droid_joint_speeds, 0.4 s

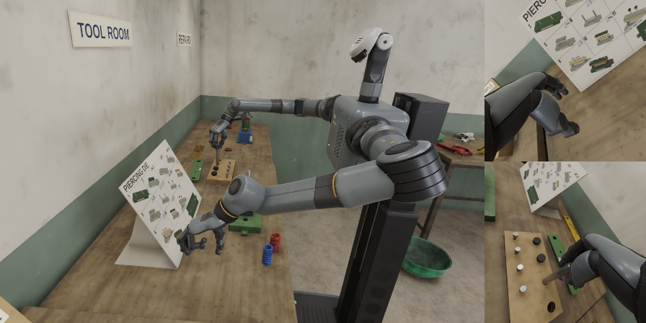R joints 35 74 -32 84 104 -60 -42, 612 -404 140, 1 1 -100, 68 74 2, 8, tips 17 35 123, 24 57 124, 6 61 125, -13 41 62. L joints 32 100 -61 125 40 -37 70, 520 359 110, 0 1 -100, -100 -4 0, 65, tips 17 -6 123, 27 -87 125, 6 -87 125, -13 -40 66. Torso joints 685. Base. Camera 385 976 633, 7 -92 -38, -99 -10 6

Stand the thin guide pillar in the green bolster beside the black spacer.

[-0.09, 0.25, 0.06, 0.69, -0.11, 0.14, 0.58, 1.00, 0.003, 0.010, -0.006, 0.000, -0.006, -0.003, 0.000, -0.006, -0.004, 0.000, 0.001, -0.010, 0.00, -0.01, 0.00, 0.00, 0.00, -0.01, -0.01, 0.32, 0.000, 0.000, 0.000, 0.000, 0.000, 0.000, 0.000, 0.000, 0.000, 0.000, 0.000, 0.000, 0.000, 0.000, 0.000, 0.000]
